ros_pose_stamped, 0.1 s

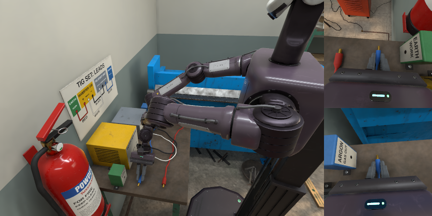R 599 -254 22, 17 -60 -79, -96 -27 0, 13. L 475 226 23, -14 60 -79, 97 23 0, 13. Base. Camera 182 605 756, 34 -75 -57, -91 -41 -1
right_pose: {position: {x: 0.5986, y: -0.2537, z: 0.0222}, orientation: {x: 0.752, y: -0.572, z: 0.261, w: 0.197}}
right_gripper: {position: 0.0134}
left_pose: {position: {x: 0.4753, y: 0.2259, z: 0.0228}, orientation: {x: -0.587, y: -0.740, z: -0.205, w: 0.256}}
left_gripper: {position: 0.0133}
base: {forward: 0.0000, left: 0.0000, turn_left: 0.000}

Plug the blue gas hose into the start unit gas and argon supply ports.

right_pose: {position: {x: 0.5848, y: -0.2564, z: 0.0394}, orientation: {x: 0.773, y: -0.544, z: 0.271, w: 0.182}}
right_gripper: {position: 0.0000}
left_pose: {position: {x: 0.4635, y: 0.2215, z: 0.0417}, orientation: {x: -0.615, y: -0.718, z: -0.216, w: 0.243}}
left_gripper: {position: 0.0005}
base: {forward: 0.0001, left: -0.0001, turn_left: 0.000}
